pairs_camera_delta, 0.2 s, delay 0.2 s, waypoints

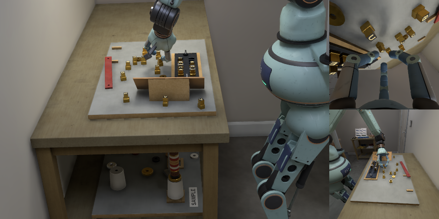R -15 -204 1689, -7 35 94, -46 -84 28, 28, tips 0 -22 146, 19 11 147, -20 11 147. Base. Camera 722, -4 -87 -49

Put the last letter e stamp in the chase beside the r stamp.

position x=-2 y=-5 z=+7 rotation rx=-12.8 ry=-12.5 rz=-28.1 grip=-1 thumb thumb_x=+0 thumb_y=+0 thumb_z=+0 index index_x=+0 index_y=+0 index_z=+0 middle middle_x=+0 middle_y=+0 middle_z=+0 | base forward=-1 left=+0 turn_left=+0.0
